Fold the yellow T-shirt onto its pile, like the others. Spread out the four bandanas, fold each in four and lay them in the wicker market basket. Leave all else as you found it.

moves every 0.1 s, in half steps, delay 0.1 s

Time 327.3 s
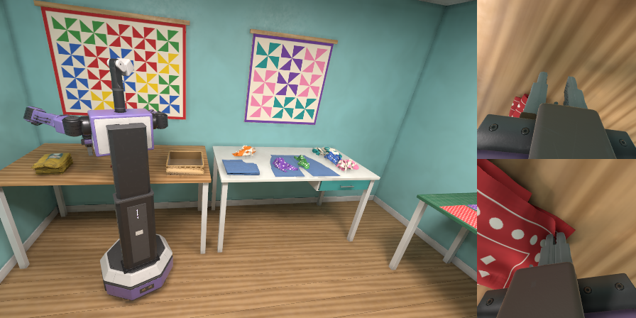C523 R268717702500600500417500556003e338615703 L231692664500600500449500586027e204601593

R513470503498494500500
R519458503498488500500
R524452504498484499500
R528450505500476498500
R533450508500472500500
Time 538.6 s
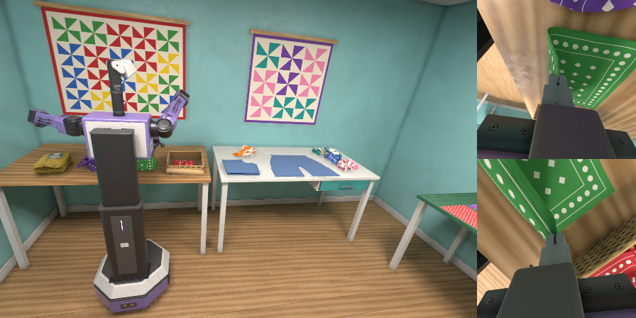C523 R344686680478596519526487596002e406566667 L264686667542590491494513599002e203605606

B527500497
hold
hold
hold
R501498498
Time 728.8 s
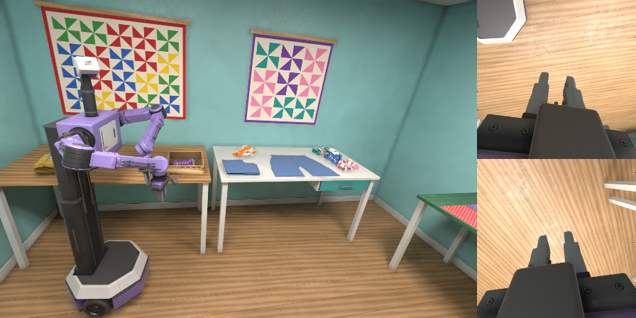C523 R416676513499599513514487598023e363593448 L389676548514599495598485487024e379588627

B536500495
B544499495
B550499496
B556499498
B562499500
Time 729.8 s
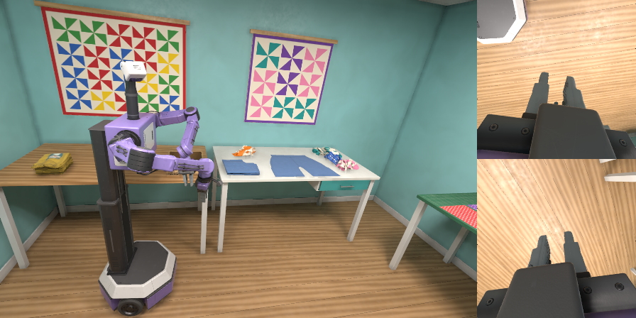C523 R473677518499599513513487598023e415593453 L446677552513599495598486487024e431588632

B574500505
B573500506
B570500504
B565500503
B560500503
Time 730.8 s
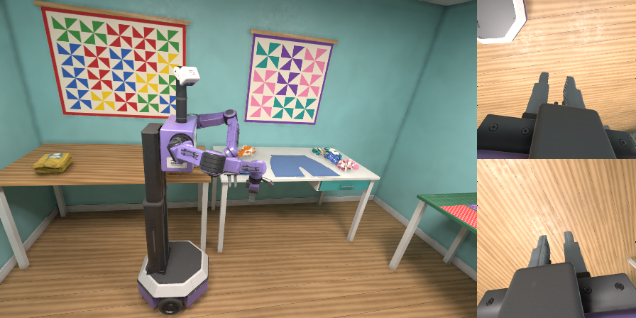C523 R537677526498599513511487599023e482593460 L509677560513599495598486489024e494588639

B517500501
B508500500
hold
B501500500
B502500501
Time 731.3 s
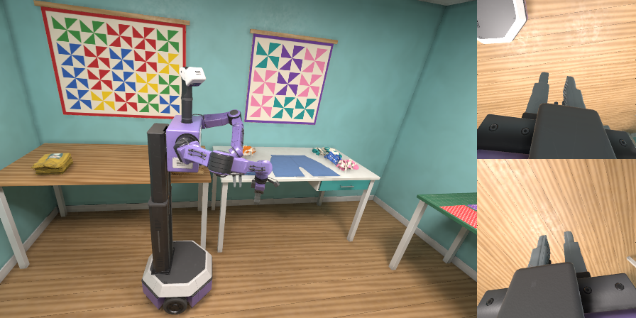C523 R542677527498599513511487599023e490593461 L515677561513599495598486489024e502588640

B503500501
B504500501
B505500500
B506500500
B507500500
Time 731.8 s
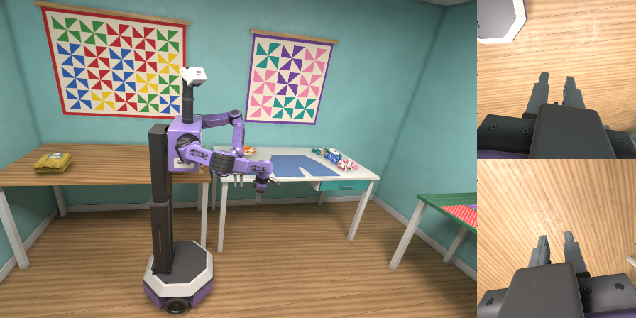C523 R545677527498599513511487599023e493593461 L517677561514599495598486489024e504588641

B508500500
B508500500
B509500500
B509500501
B510500501
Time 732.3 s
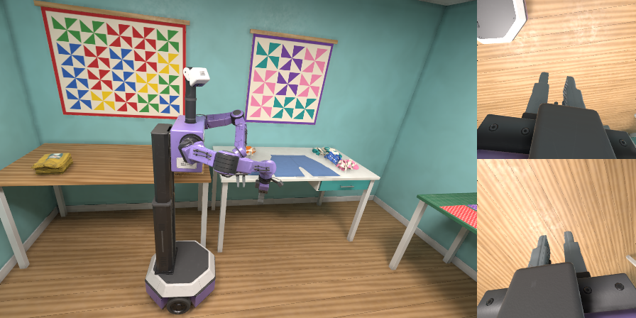C523 R548677528498599513511487599023e496593462 L521677562514599495598486490024e507588641

B510500501
B511500500
B511500500
B512500500
B512500501
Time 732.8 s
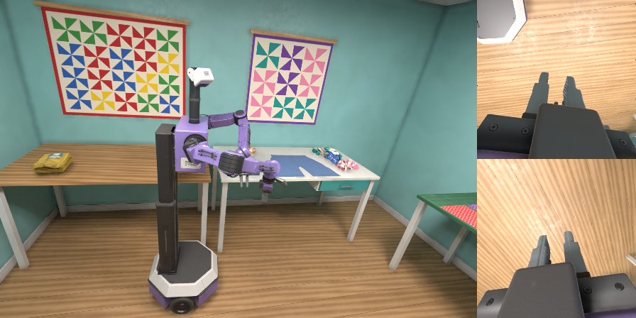C523 R555677529498599513511487599023e503593463 L527677563514599495598486490024e514588642

B511500501
B511500501
B511500500
B511500500
B510500500
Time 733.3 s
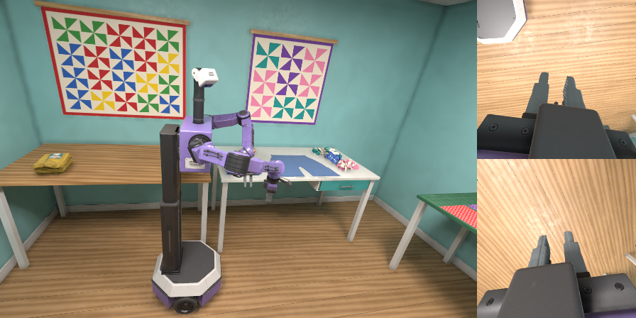C523 R560677529498599513510487599023e508593463 L532677563514599495598486490024e518588643

B510500500
B510500501
B509500501
B508500501
B508500500
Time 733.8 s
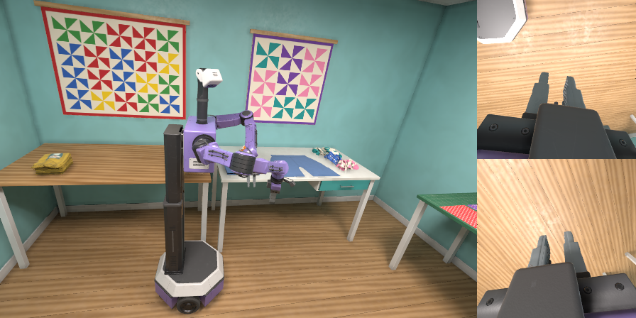C523 R565677530498599513510487599023e513593464 L537677564514599495599486490024e523588643

B507500500
B506500500
B505500500
B505500500
B504500500
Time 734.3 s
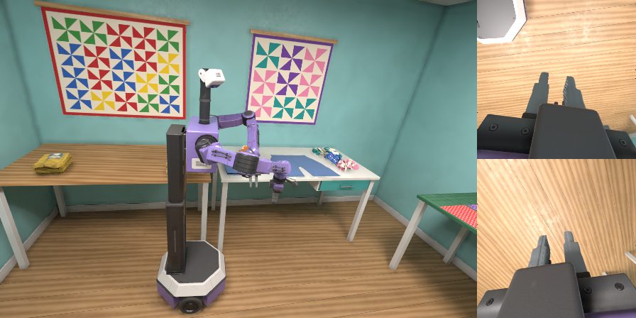C523 R568677531498599513510487599023e516593464 L541677564514599495599486490024e527588644

hold
hold
B501500500
hold
hold
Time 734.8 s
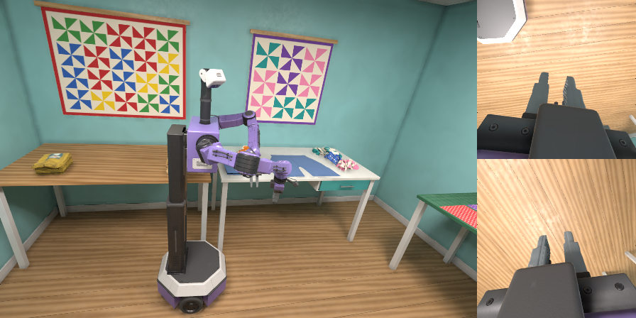C523 R569677531498599513510487599023e518593464 L541677565514599495598486490024e528588644

hold
hold
hold
hold
hold
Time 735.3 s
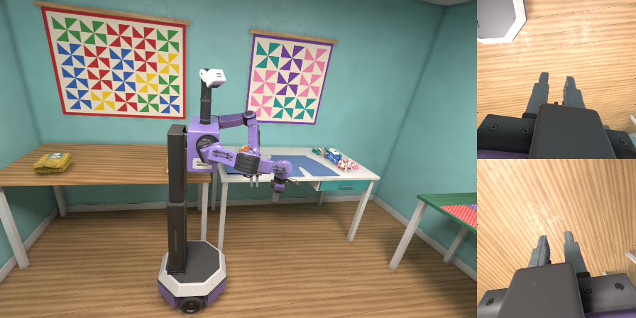C523 R569677531498599513510487599023e518593464 L542677565514599495599486490024e528588644

hold
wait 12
B499500498
B493500486
B485500467
R495498497 L495498497 B478501450
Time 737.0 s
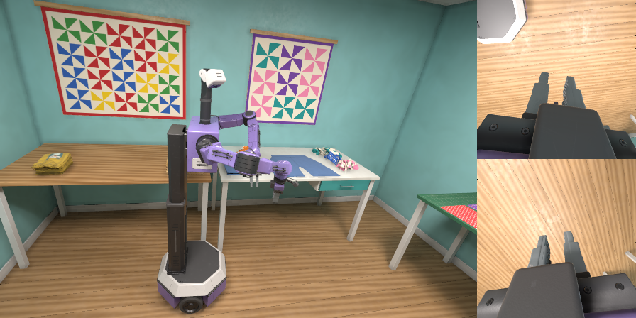C523 R568677530498599513511487599023e516593464 L541677564513599495598486489024e528588643

R490496492 B475501443
B476501448
B482501463
R506502507 B492500483
R511502510 B500500498
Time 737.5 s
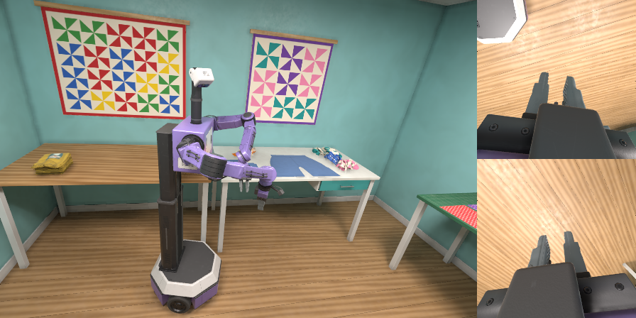C523 R545676508501599514528486595023e483594453 L524676546513599493595486472024e526588627

B505500504
B508500504
B509500504
B508500503
hold
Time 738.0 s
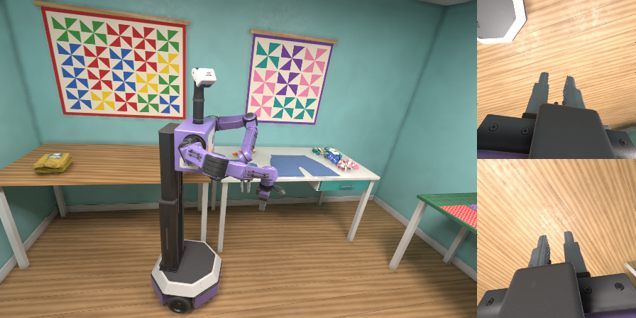C523 R549677509501599513528487595023e486593453 L528677547513599493595486472024e529588628

B502500500
hold
hold
L500500500
hold
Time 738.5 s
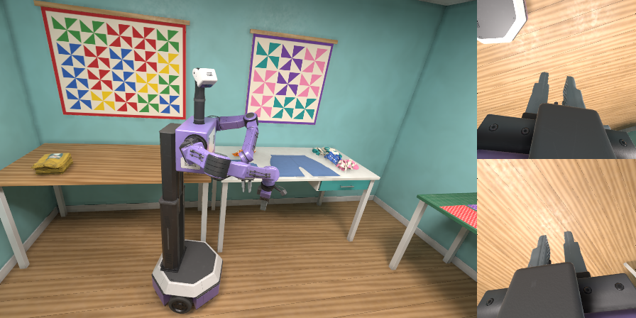C523 R550677509501599513528487595023e488593453 L529677547513599493595486473024e530588628

hold
hold
hold
hold
hold
hold
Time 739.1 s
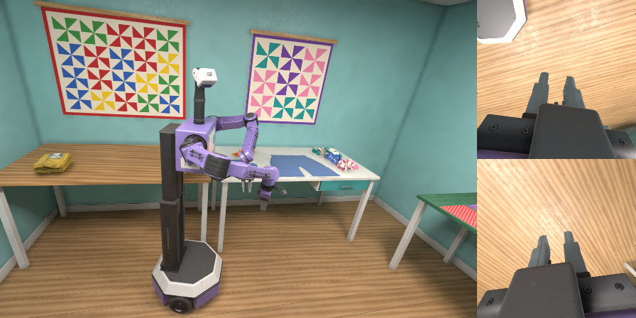C523 R550677509501599513528487595023e488593453 L529677547513599493595486473024e530588628

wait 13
B500500498
B500500493
B500500489
B500500487
B500500489
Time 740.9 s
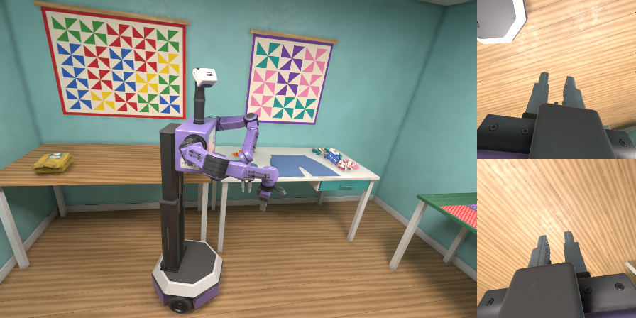C523 R549677507501599513529487595023e486593452 L529677546512599492595486471024e531588626

hold
hold
hold
hold
hold
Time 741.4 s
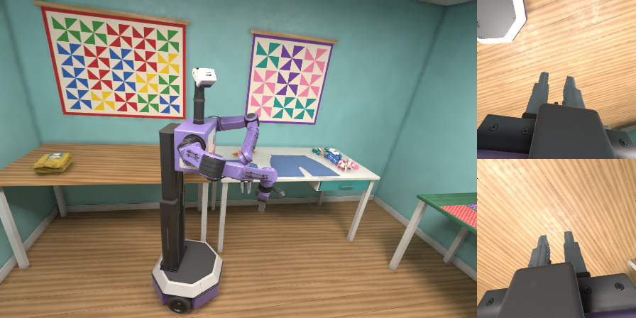C523 R548677505501599513531487594023e483593452 L528677544512599492594486469024e531588625

hold
hold
hold
hold
hold
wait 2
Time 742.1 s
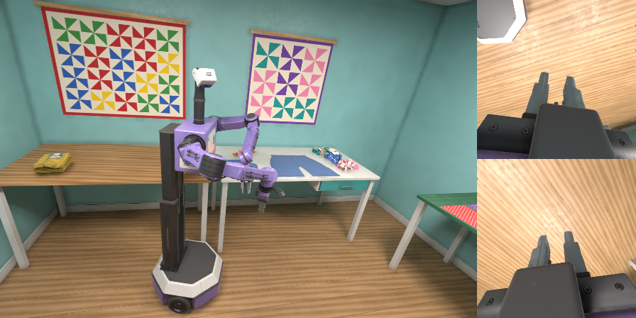C523 R548677505501599513531487594023e483593451 L528677544512599492594486469024e531588625

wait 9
B497500500
B487500500
B471500502
B455500505
B445500503
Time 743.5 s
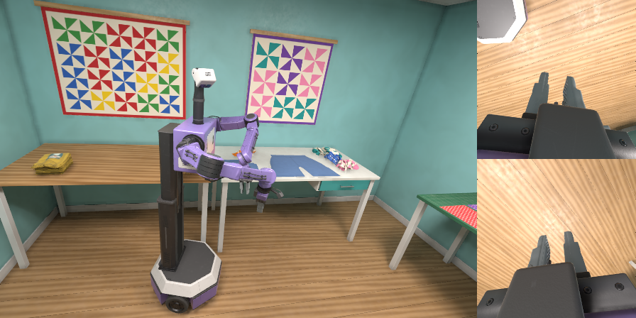C523 R544678505500599513532487594023e478593452 L525677544511599492594487469024e527588625

B443500502
B449500502
B461500501
B478500500
B493500496
